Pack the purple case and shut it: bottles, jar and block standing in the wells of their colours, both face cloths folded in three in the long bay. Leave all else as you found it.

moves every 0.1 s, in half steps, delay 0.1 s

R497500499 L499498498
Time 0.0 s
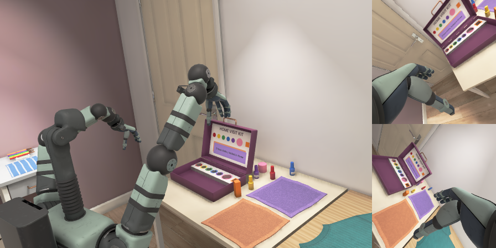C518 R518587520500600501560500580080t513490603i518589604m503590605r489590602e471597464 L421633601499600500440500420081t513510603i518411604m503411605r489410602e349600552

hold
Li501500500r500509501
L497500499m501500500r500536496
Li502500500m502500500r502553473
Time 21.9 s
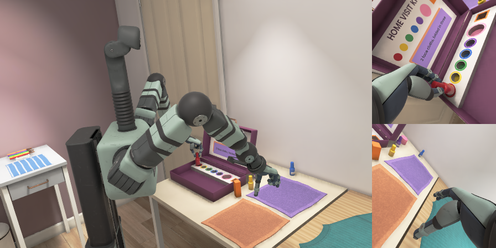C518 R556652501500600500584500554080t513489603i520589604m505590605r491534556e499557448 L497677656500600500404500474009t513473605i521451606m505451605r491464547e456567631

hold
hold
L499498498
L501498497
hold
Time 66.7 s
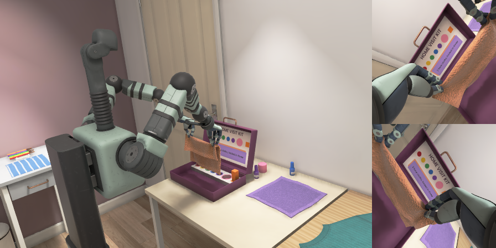C518 R519642600500600499568501574002t513528605i521542605m505543605r491536547e490554524 L491642637500600500412500453000t513469606i521458606m505457606r491464547e405564628

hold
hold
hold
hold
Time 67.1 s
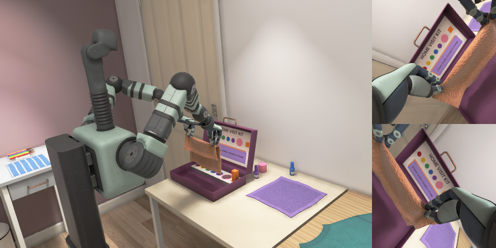C518 R519642600500600499568501574002t513528605i521542605m505543605r491536547e490554524 L491642637500600500412500453000t513469606i521458606m505457606r491464547e405564628

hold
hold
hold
R499518496 L499518496
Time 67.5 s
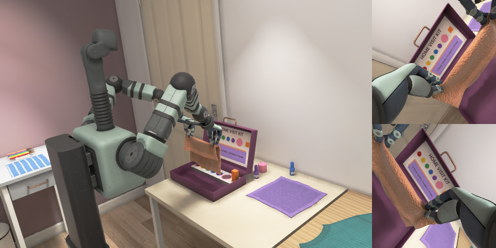C518 R519642600500600499568501574002t513528605i521542605m505543605r491536547e490554524 L491642637500600500412500453000t513469606i521458606m505457606r491464547e405564628

R498538494 L501538496
R498550494 L500550494
R496552495502500499500 L498552494
R490554491 L493552492
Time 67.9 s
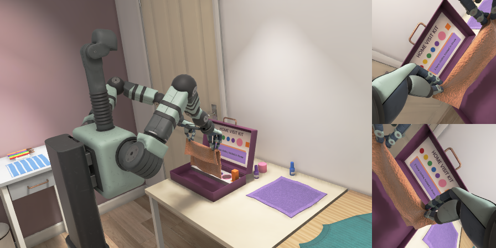C518 R519649600500600499568501574002t513528605i521542605m505543605r491536547e492557527 L491649637500600500412500453000t513469606i521458606m505457606r491464547e407567629

R487550487 L487550487
R482548483 L482548483
R477546480 L478546480
R473542477 L473542477
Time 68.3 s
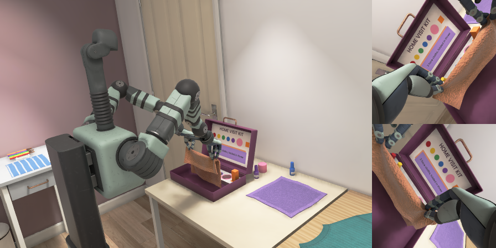C518 R517660598500600500568500574002t513528605i521542605m505543605r491536547e494562530 L489660635500600500411500454000t513469606i521458606m505457606r491464547e409572631

R470540474 L468540475
R468536473 L468536473
R467536471 L468534473e494524513
R467534471 L465534472e494524513
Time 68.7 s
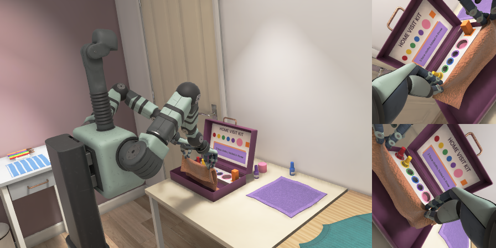C518 R510669593500600500568500573002t513528605i521542605m505543605r491536547e494565533 L483669630500600500411500454000t513469606i521458606m505457606r491464547e409575633

R468536473 L466536474
R477540480 L477538480
R488542489 L489540491
R510536505 L511536507
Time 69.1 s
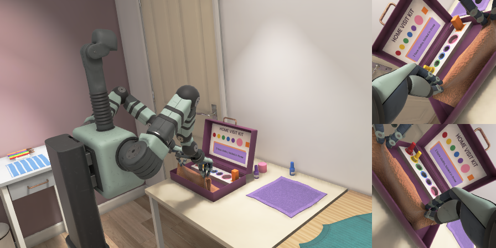C518 R504677588500600500568500574002t513528605i521542605m505543605r491536547e493569536 L477677625500600500411500454000t513469606i521458606m505457606r491464547e408580635

R530526520 L530528521
R541522526 L539522527
R541524526 L539522527
R538526525 L537524528
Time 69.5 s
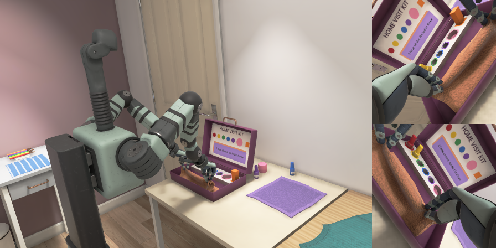C518 R510685593500600500568500573002t513528605i521542605m505543605r491536547e496578539 L483685630500600500411500454000t513469606i521458606m505457606r491464547e414586635

R536526526 L535526528
R534524525 L534524525
R530520520 L528520520
R518512509 L516510511
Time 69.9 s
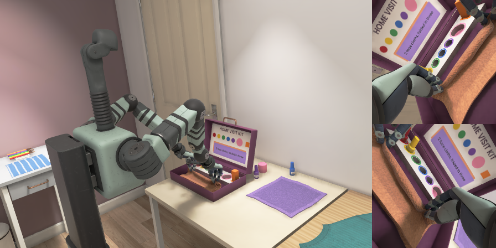C518 R517690598500600500568500574002t513528605i521542605m505543605r491536547e498584540 L489690635500600500411500454000t513469606i521458606m505457606r491464547e418591634

L503502503
R499498496
hold
hold
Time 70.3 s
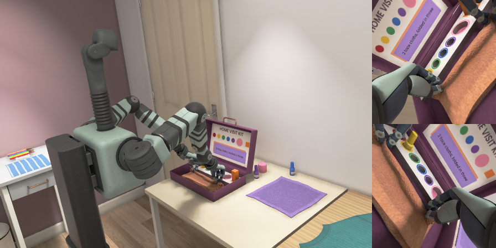C518 R519692600500600500568500574002t513528605i521542605m505543605r491536547e498586541 L492692637500600500411500454000t513469606i521458606m505457606r491464547e420592634

Rt504535483 Lt504465481
Rt502524490i497493497m500493495r500500502 Lt502476489i497507497m500507495r500501502
Rt500502498i499509500m500510499r500498505 Lt500500498i500491500m501490499r500502505
Rt500486500i499523500m500520500r500499506 Lt499518500i500476501m500478500r500502506
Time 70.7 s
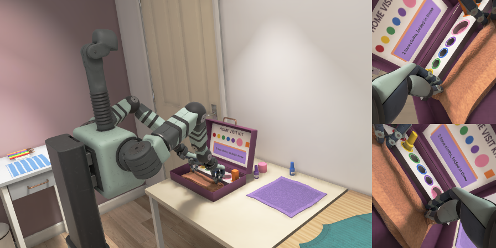C518 R519692600500600500568500574002t513528605i521542606m505544605r491536547e498586541 L492692637500600500411500454000t513469605i521457606m505457606r491464547e420592634

Rt499481500i499520500m499518500 Lt499521499i499480499m500479500r500501506
Ri499517499m499516500r500499504 Li499484498m500485500
Rt500493499i499507499m500507500 Lt500507499i499494499m500494500
Lm500499500
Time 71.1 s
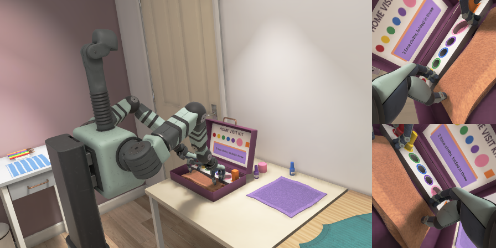C518 R519692600501600500568500574041t512512605i520566605m505566605r491534554e498586541 L492692637500600500411500454041t512488604i520435605m505433605r491466555e420592634

hold
Ri500499500
R499494498 L499494496
R499478498 L499472496
R499458496 L501446497
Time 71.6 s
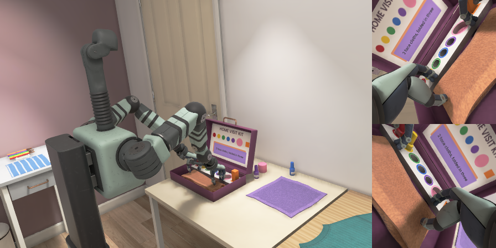C518 R519691600501600500568500574042t513512604i520567605m505567605r491533555e498586541 L492692637500600500411500454043t512488604i520433605m505433605r491466555e420592634

R500436494 L501414496e477454499
R499426490t500501500i500499500m500499500 L498398494500502500500t500499500
R500432475501506502500t500505500i500498500m500498500 L498408494i500501500m500501500
R501444458501512502500t500501500i500499500m500499500 L499434496500500500500
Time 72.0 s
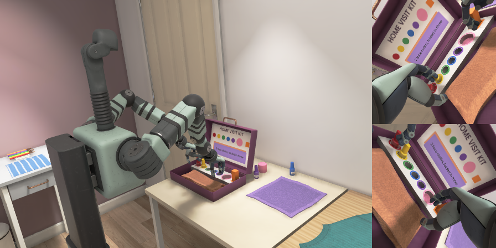C518 R519678599500600500568500573041t513512604i520566605m505567605r491533555e497573536 L492673637500600500411500454042t512488604i520433605m505433605r491466555e413579633

R502446438500516500500 L501466497
R504446429500518500500e503448453
R503456440500514500500
R500468456500510500500 L499498498
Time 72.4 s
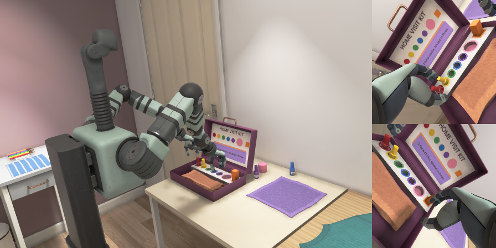C518 R520668588500600500575500566039t513513604i520565605m505566605r491533555e497564529 L492667636500600500411500454041t512488604i520434605m505434605r491466555e412577633

R501482477
R499494492
hold
hold
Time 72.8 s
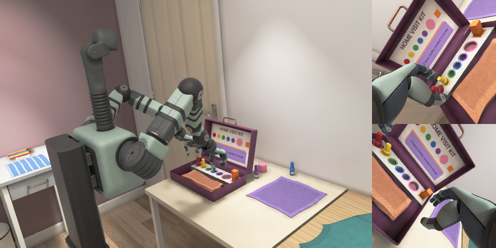C518 R520663582500600500578500562039t513513604i520565605m505566605r491533555e497560524 L492667637500600500411500454041t512488604i520434605m505434605r491466555e412577633

hold
hold
L499498496
R499498496 L500496494
hold
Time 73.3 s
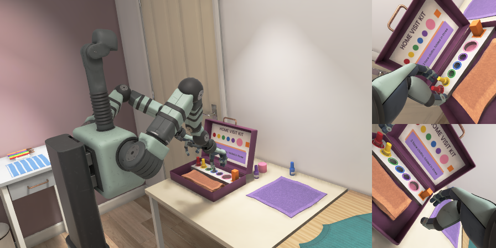C518 R520664582500600500578500562039t513513604i520565605m505566605r491533555e497560524 L492667636500600500411500454041t512488604i520434605m505434605r491466555e412577633

hold
hold
B501498498
B504490491
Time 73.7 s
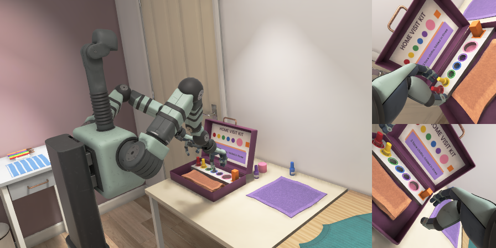C518 R520664582500600500578500562039t513513604i520565605m505566605r491533555e497560524 L492667636500600500411500454041t512488604i520434605m505434605r491466555e412577632

B510477481
B516463469
R513504489 B520453461
L509500490 B521447456
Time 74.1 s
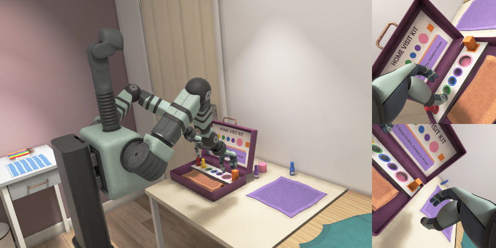C518 R534663569500600500582500557039t513513604i520565605m505566605r491533555e506560514 L510667624501600499408500460041t512488604i520434605m505434605r491466555e427577627

B521447456
B519453460
B516463469
B510476480
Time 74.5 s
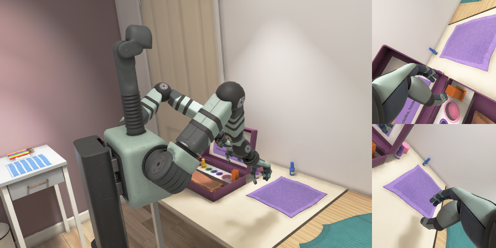C518 R563664536500600501589500545039t513513604i520565605m505566605r491533555e528560485 L546667595500600500404500473041t512488604i520434605m505434605r491466555e467576608

B504490491
hold
hold
hold
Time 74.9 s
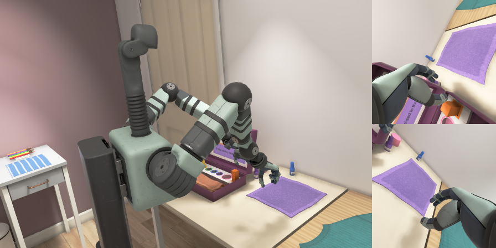C518 R565663533500600500590500544039t513513604i520565605m505566605r491533555e530560482 L549667592500600500403500475041t512488604i520434605m505434605r491466555e471577606

hold
hold
hold
hold
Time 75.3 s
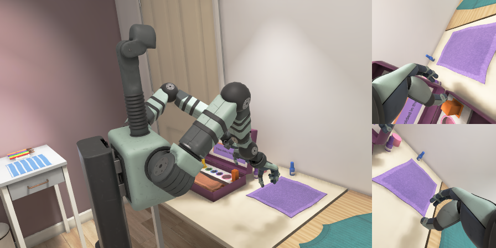C518 R566664533500600500590500544039t513513604i520565605m505566605r491533555e530560482 L550667592500600500403500475041t512488604i520434605m505434605r491466555e471577606

hold
R522508503500492500500 L514506491500496500500
R551518506500484500500 L533518480500494500500
R585532507500476500500 L559530468500490500500
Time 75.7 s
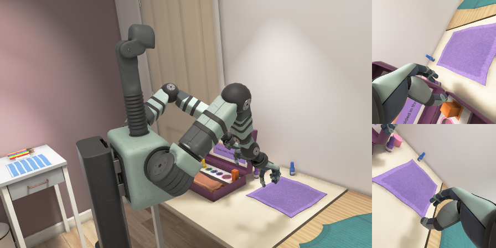C518 R570665534500600500587500549039t513513604i520565605m505566605r491533555e533563481 L552669591500600499404500472041t512488604i520434605m505434605r491466555e475578604

R604540514500468500500 L575538460502486499500
R611544522502466499500 L578538457502482499500
R600544528502470499500 L568534463500482500500
R570540527500480500500 L546526474500488500500
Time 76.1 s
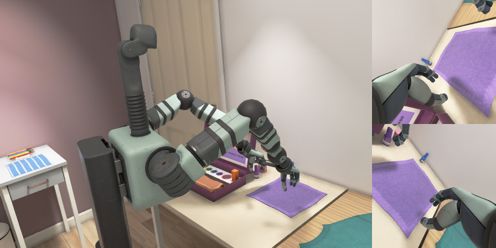C518 R593675539500600500574500567039t513513604i520565605m505566605r491533555e542579481 L569677582500600500408500461041t512488604i520434605m505434605r491466555e491587591

R535532524499490498500 L525520487502492499500
R511516515 L507510496
R499504504
R497498499
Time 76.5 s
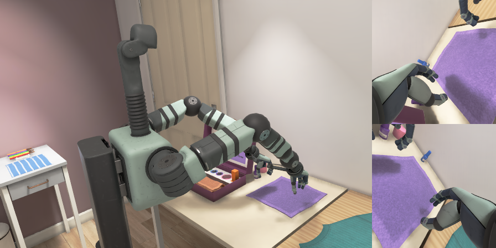C518 R598680543500600499571500571040t513513604i520565605m505566605r491533555e544587483 L572680580500600500409500458041t512488604i520434605m505434605r491466555e495590586

hold
hold
hold
R498498501 L499500503
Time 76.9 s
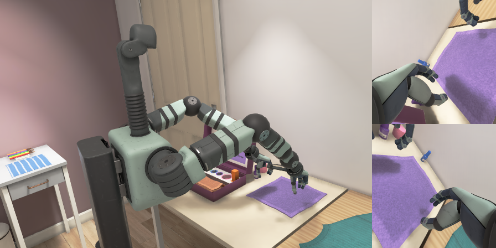C518 R598680542500600499571500571040t513513604i520565605m505566605r491533555e544587483 L573680580500600500409500458041t512488604i520434605m505434605r491466555e495590586

hold
hold
hold
R499516496 L497516497
R500534494502498499500 L496534495
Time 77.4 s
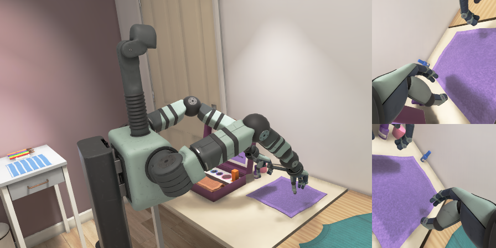C518 R598680543500600499571500571040t513513604i520565605m505566605r491533555e544587483 L573680581500600500409500458041t512488604i520434605m505434605r491466555e495590587

R500548494 L497546492500498500500
R500550494 L499548492
R498544494501498502500 L497544492
R499534496 L497536497
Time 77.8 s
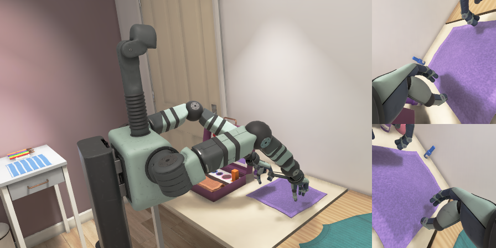C518 R599689542500600500570500571040t513513604i520565605m505566605r491533555e545594484 L573689579500600500410500457041t512488604i520434605m505434605r491466555e497597585

R497530499 L497530499
R496526499 L497524499
R497514499 L496514499
L497504499
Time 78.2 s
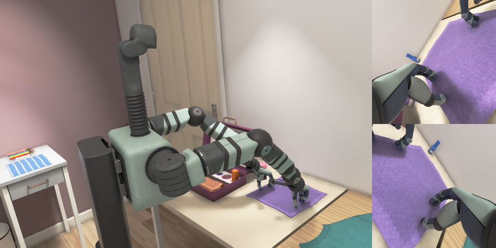C518 R599696541499600500569500572040t513513604i520565605m505566605r491533555e546600485 L573696579500600500410500457041t512488604i520434605m505434605r491466555e498602584

hold
hold
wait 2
R497500499
R497502499 L498502501
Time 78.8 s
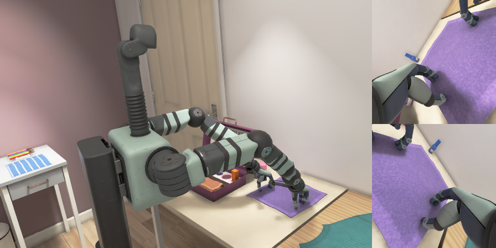C518 R599697541500600500569500572040t513513604i520565605m505566605r491533555e546601485 L573697579500600500410500457041t512488604i520434605m505434605r491466555e498603583

R497504499 L498504501
R497504499 L497504499
R497504499i500501500 L497504499
L497506499
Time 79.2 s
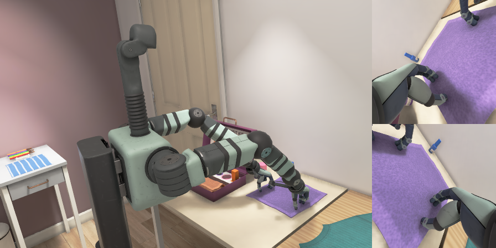C518 R599698541500600501569500572039t513513604i520565605m505565605r491533555e546602485 L573698579500600500410500457041t512487604i520434605m505434605r491466555e498603583

R497504499t500503500i500497500m500497500 Lt500497500i500504500m500503500
R497506499t500505500i500496500m500496500 Lt500495500i500505500m500505500
Ri500496500m500496500 Li500505500
Ri500496500m500496500 L496506499i500505500m500505500
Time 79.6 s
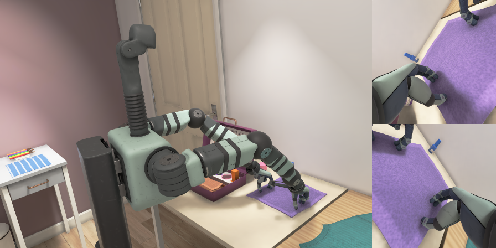C518 R599698542500600501569499572036t513514604i520563605m505564605r491533555e546602485 L573698579501600500410501457037t512486604i520436605m505437605r491466555e498604583

Rt500504500i500496500m500496500 Lt501496500i500505500m500505500
R495506497i500496500m500496500 Li500505500
Ri500496500m500496500 L496504501t501496500i500506500m500505500
Rt500504500i500496500m500496500 Lt501496500i500506500m500505500
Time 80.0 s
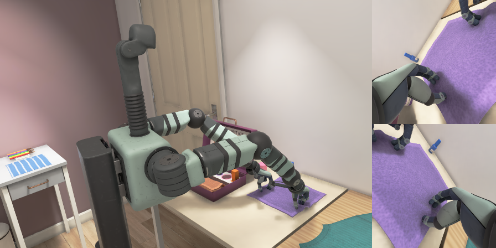C518 R599698542500600501570499572028t512518604i520558605m505559605r491533555e546602485 L573698579501600500410501457029t512483604i520442606m505442605r491466555e498604583

Ri500496500m500496500 Lt500495500i500506500
Ri500496500m500496500 Li500507499m500505500
Rt500504500i500496500m500496500 L496506499t500495500i499507499m500505500
Ri500495500m500496500 Lt500495500i499506500m500505500
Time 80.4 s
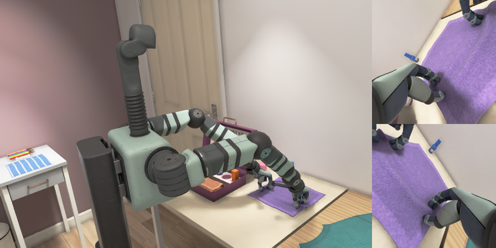C518 R599698542500600501569499572021t512520604i520554605m506554605r491533555e546602485 L573698579501600500410501457019t512480604i521448605m506448605r491466555e498604583

R497508497t500504500i500495500m500496500 Lt500494500i499505500m500505500
Rt500504500i500495500m500496500 L496504501t501494500i500506500m500505500
R497506497t500504500i500495500m500496500 Lt501494500i500506500m500505500
Rt500504500i500495500m500496500 L496506501t500493500i500507499m500505500
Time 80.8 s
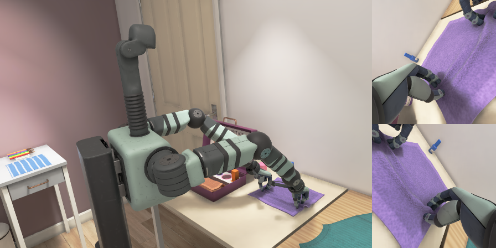C518 R599698542500600501569499572014t512524604i520550605m506551605r491533555e545602485 L573698579501600500410501457011t512476605i520453606m506453605r491466555e498604583

Rt500505500i500494500m500496500 Lt500492500i500507498m500506500
Rt500505500i500494499m500496500 Lt500497499m499507499
Rt500506500i500493498m499495500 Lt500493498i499503499m499503498
Rt500503500i499493498m499495500 L494506502t501480494i496508497m499509495r500500499
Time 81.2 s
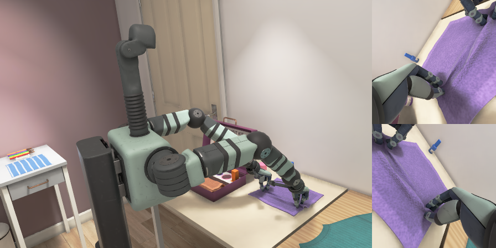C518 R599698542500600501569499572007t512526605i521545606m506547605r491533555e545602485 L573698579501600500410501457005t513475606i521459605m506456607r491466555e498604583

Rt500502499i499498499m500494499 Lt503468488i494513494m498514492r500500497
Rm500494500 Lt504462481i493517491m498517489
Rt501512497i498495498m499496498
R496506495t503525492i497490496m498492495r500501498 Lr500500498
